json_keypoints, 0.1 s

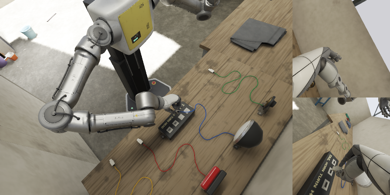R 505 -213 969, 40 1 -92, 16 98 8, 5, tips 16 35 133, 17 65 135, 7 48 68, -11 46 60. L 578 233 1348, 63 -76 16, -78 -61 12, 104, tips 9 10 133, 25 -112 135, 6 -113 135, -11 -113 131. Camera 697 -497 1728, -43 29 -86, 77 62 -17
{"right": {"points": [457.7, -214.3, 1079.6, 503.2, -225.7, 968.5, 507.2, -201.3, 970.4], "thumb": [16.1, 35.5, 133.4], "index": [17.0, 64.6, 135.0], "middle": [6.9, 48.4, 68.2], "ring": [-11.1, 46.1, 60.4]}, "left": {"points": [502.6, 324.2, 1328.0, 529.4, 194.6, 1354.9, 625.9, 270.7, 1340.3], "thumb": [8.8, 9.9, 133.1], "index": [24.9, -112.5, 134.8], "middle": [6.5, -112.5, 135.3], "ring": [-11.4, -113.3, 131.3]}}

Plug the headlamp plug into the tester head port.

{"right": {"points": [437.5, -250.6, 1066.3, 507.4, -262.5, 969.0, 509.9, -242.7, 970.4], "thumb": [20.1, 72.3, 115.5], "index": [24.9, 26.5, 113.9], "middle": [6.9, 48.5, 67.4], "ring": [-11.1, 47.1, 60.2]}, "left": {"points": [502.7, 324.2, 1327.9, 529.7, 194.6, 1354.8, 626.1, 270.8, 1340.2]}}
